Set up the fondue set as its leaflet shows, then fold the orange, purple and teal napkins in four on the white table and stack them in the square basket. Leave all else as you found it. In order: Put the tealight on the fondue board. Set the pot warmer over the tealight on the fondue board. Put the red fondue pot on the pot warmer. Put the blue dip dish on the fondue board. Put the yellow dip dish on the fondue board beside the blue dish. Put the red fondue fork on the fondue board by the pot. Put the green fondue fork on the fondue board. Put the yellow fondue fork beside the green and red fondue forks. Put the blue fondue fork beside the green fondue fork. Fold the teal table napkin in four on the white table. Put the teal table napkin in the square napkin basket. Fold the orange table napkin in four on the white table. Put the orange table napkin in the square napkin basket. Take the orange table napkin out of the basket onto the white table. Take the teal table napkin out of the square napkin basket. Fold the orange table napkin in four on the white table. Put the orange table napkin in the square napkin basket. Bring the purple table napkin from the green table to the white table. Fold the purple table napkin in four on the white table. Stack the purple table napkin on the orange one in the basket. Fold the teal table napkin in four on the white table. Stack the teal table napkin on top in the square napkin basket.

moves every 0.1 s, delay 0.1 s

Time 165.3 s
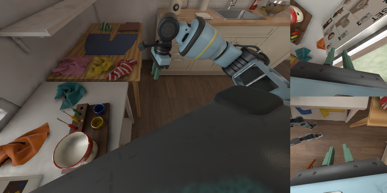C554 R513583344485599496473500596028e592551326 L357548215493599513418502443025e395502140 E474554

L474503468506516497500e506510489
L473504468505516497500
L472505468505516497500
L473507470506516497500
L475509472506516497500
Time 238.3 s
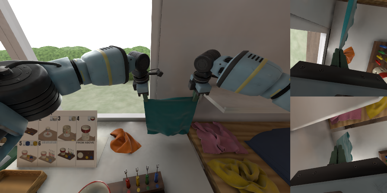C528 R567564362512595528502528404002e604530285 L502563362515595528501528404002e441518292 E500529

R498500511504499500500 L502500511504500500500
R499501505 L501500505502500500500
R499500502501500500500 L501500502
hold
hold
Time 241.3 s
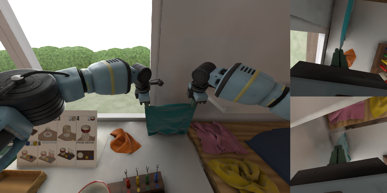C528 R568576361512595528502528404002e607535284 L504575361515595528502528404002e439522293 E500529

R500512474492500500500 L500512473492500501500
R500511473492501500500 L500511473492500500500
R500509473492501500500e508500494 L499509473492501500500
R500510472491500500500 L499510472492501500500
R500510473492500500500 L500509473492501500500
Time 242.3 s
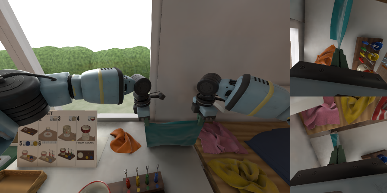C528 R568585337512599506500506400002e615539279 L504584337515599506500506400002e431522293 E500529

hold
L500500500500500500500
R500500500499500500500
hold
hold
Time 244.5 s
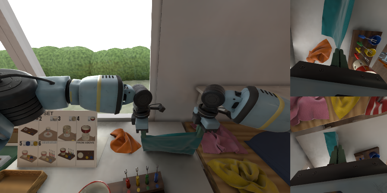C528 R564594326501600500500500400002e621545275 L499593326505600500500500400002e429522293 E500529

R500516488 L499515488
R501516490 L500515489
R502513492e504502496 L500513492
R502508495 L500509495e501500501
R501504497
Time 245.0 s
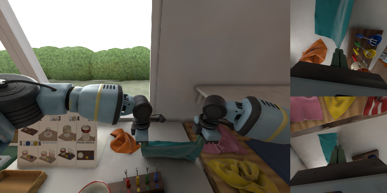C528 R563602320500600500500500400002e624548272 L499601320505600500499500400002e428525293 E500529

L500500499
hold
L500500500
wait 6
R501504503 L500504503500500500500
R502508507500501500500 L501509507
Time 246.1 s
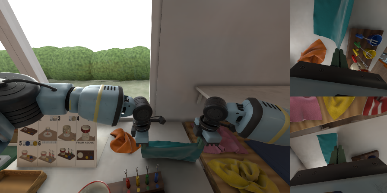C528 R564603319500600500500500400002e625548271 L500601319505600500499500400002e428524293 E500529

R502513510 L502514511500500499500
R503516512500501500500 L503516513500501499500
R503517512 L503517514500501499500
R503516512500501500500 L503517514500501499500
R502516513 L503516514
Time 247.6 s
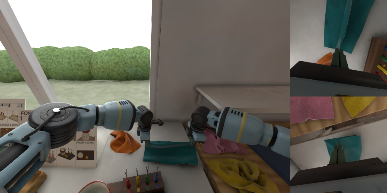C528 R567627338500600499496499400002e615558279 L504626340510600499495500400002e441546297 E500529

R502518513 L502517515
R501519511500501501500 L502518512
R501518508 L501519509500501499500
R500514504 L501515505
R500510502 L500510502
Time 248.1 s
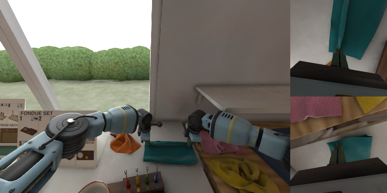C528 R568636343500600500494500400002e610563281 L505634346511599500494500400002e446556296 E500529

L500504501
hold
R499500500
hold
hold
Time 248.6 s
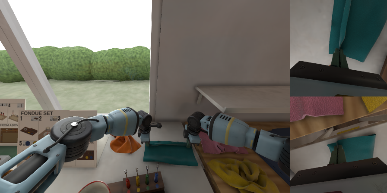C528 R568639344500600500494500400002e609564282 L505638348512599500494501400002e447558296 E500529

hold
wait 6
R500500503500500499513 L500500502500500500513
R500499506500500500528 L500500504500500500528
R500499508500500500500 L500500505
R501499507 L500500504
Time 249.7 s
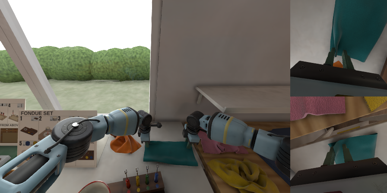C528 R567639345500600500494500400025e608564283 L505638348512599500494501400024e448558296 E500529

L500500502
R500500501
Re499496501
hold
hold
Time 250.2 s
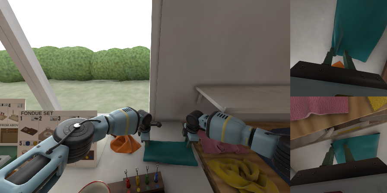C528 R568639347500600500494500400030e607564284 L505638349512599500494501400030e449559296 E500529

hold
hold
hold
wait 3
R500498501501500496508 L500498502500500500513
R499496502503500491517 L500496504500500500525
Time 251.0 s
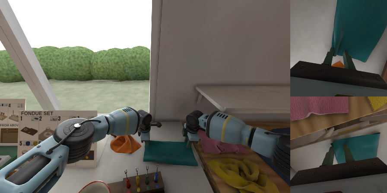C528 R568639347501600500494500400030e607564284 L505638350512599500494501400030e449559296 E500529

R497494502504497489500 L500493504
R498492499504494488504 L499488503
R497490494503490490500 L497480501e493483503
R497490490502486492504 L495474498
R498490489502484493500 L493471497
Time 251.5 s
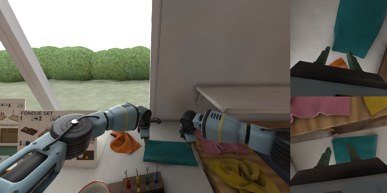C528 R566635346519598508506507400054e605560285 L504631351512599500493501400055e448555296 E500529

R498491488501483493500 L492471496
R500494490500483495500 L491474497
R501496493499483497500e507492497 L491479496500499499500
R502498495497483498500 L491482495499499497500
R502497495497483498500 L490482495499499497500
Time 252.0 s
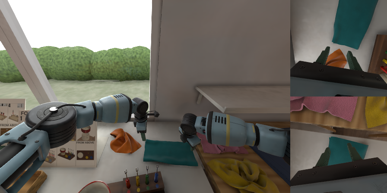C528 R566632341524596516535507407054e609557284 L500618349513599500494501400055e439545297 E500529

R502499495497483498500 L489483495500499497500e481486499
R502498495497483498500 L489483494500499498500e481484497
R502498495497483498500 L488483493499499498500
R501498495497483498500 L488484492499499497500
R502499495496483498500 L486485492500499497500
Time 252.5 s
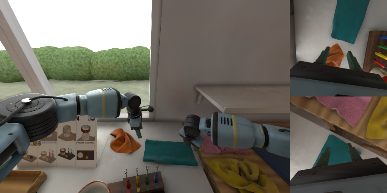C528 R567630338522596519566500425054e612554282 L493607345518598500496501400055e428538296 E500529

R502499496496483498500 L485486492500500497500
R501499496497483498500 L485486492499500498500
R501499496497483499500e505494497 L485487491499499498500
R501499497497482499500 L484488490499499497500
R501499497497482498500 L483490489500499497500
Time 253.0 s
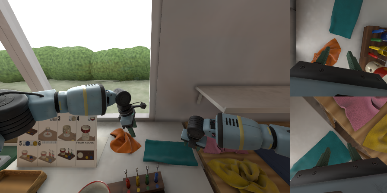C528 R568630336519596519586493450054e615553280 L485600340523597500498500400055e416534293 E500529

R501500497497483498500 L482491489500499498500e477492490
R501499498497483498500 L481492488499499498500e477492489
R500499498497483498500 L481494488499499497500
R500500498497484498500 L481496488
R500500499498487499500 L484497491500500498500
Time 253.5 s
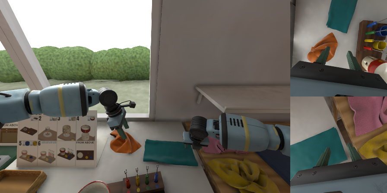C528 R568629335516597520597488481054e617551278 L475596334528596500500500400055e402530287 E500529

R500500500499492499500 L490498494
R500500500499496500500 L495500497
hold
hold
hold
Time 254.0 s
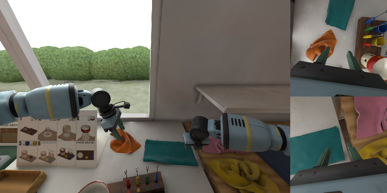C528 R568629334514597520599487492054e618551278 L472595332529596500499500400055e396531284 E500529

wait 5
R500504500500500502497
R501509501500500504494
R501513501500499507500
R501516501500499508495e507505493
R501517501500499509500
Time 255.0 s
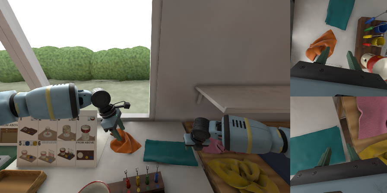C528 R568631335510597520599491492048e619553276 L472595332529596500499500400055e397531284 E500529

R500516501500499509500
R501513501500499507500
R501507501501500504500
R500504500
R499501500500500501500
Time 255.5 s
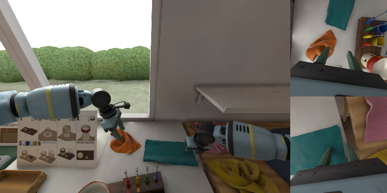C528 R569640335496598520600506493043e622557273 L472595332529596500499500400055e397531284 E500529

hold
hold
R500502500
R500503500
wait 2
R500503500500500500489
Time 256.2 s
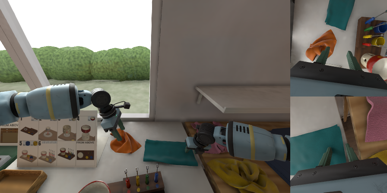C528 R569640336495598520600506493043e622557274 L472595332529596500499500400055e397531284 E500529

hold
hold
hold
R497502500500499501490
hold
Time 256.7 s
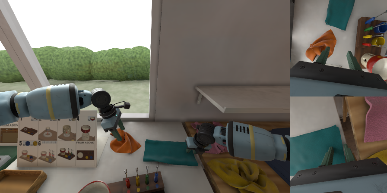C528 R569640336496598520600505493033e622557274 L472595332529596500499500400055e397531284 E500529

R498502500500500501490
hold
R500503499500500500497
R501502499500500500493
hold
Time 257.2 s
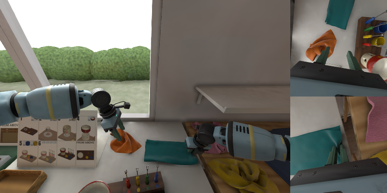C528 R568640336495598520600506494011e622557274 L472595332529596500499500400055e397531284 E500529

R501503499499500500510
R501503499499500500495
hold
hold
hold
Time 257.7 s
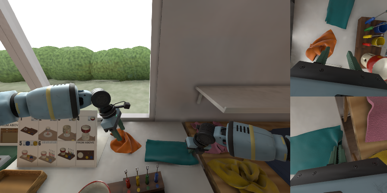C528 R569640336495598520600507494002e622557273 L472595332529596500499500400055e397531284 E500529

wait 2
R499498500500500499500
R498492500500500498500
R495485500500500498500
R494481500500500497500
R492481500500500497500
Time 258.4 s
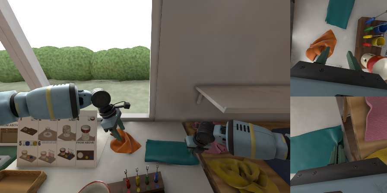C528 R568637335497598520600505494002e621556274 L472595332529596500499500400055e397531284 E500529

R491482501500501498500
R490482501
R489483501e494489506
R487484501
R486485501
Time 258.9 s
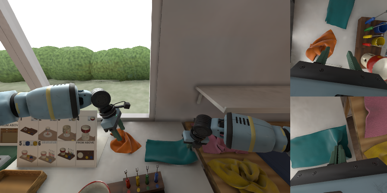C528 R563628336500598520600502493002e619551276 L472595332529596500499500400055e397531284 E500529

R485486501
R484486502
R483488501
R482488501
R482489501
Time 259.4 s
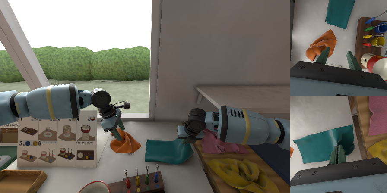C528 R554620336500598520600502493002e615548280 L472595332529596500499500400055e397531284 E500529

R482490502
R482492502
R482493501
R485495501
R490497500e492495505
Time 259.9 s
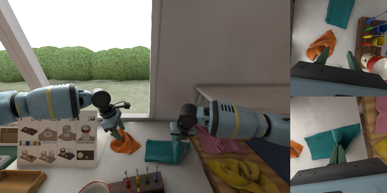C528 R545614337500598520600502493002e608546284 L472595332529596500499500400055e397531284 E500529

R495499500
hold
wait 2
L500500500
hold
hold
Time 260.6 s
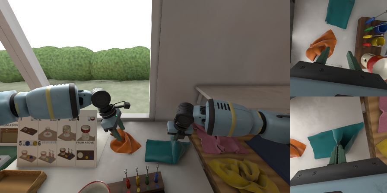C528 R542613337500598520600502493002e606545286 L472595332529596500499500400055e397531284 E500529

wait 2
R505502500
R511505499
R516507499
R518509499
R519511499
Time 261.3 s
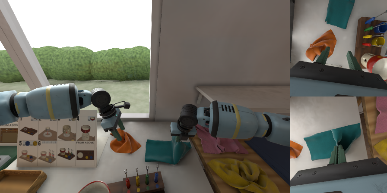C528 R547616337500598520600502493002e609546284 L472595332529596500499500400055e397531284 E500529

R519512498
R518512498
R518513499
R517514499
R516515499
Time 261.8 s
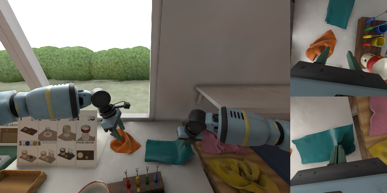C528 R557622336500598520600502493002e616549279 L472595332529596500499500400055e397531284 E500529

R515515499e507503494
R515516499
R514516499
R513518499
R512519499
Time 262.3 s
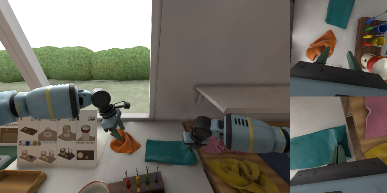C528 R565631336500598520600502493002e619552276 L472595332529596500499500400055e397531284 E500529

R510518499
R507515499
R504510500
R502505500
hold
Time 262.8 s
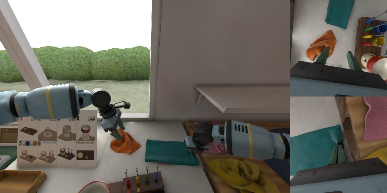C528 R568639335500598520600502493002e621556274 L472595332529596500499500400055e397531284 E500529

hold
hold
R502499500500500500522
R504497500500500500534
R502492500
R499488500500500500516
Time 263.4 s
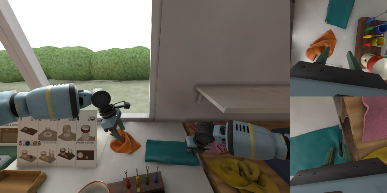C528 R570638335500598520600502493031e621556274 L472595332529596500499500400055e397531284 E500529

R496486500
R495486500e499491502
R497490500
hold
hold
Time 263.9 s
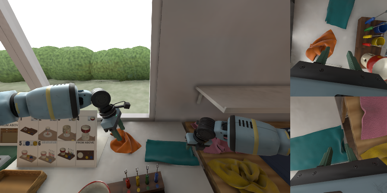C528 R568632335500598520600502493040e622553274 L472595332529596500499500400055e397531284 E500529

hold
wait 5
R494508501500499501504
R489515501500499502500
R491512501
R497504501
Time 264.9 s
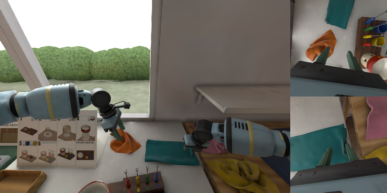C528 R565636335498598520600503494044e620555275 L472595332529596500499500400055e397531284 E500529

hold
hold
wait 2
R499508500
R498515500
R498513499
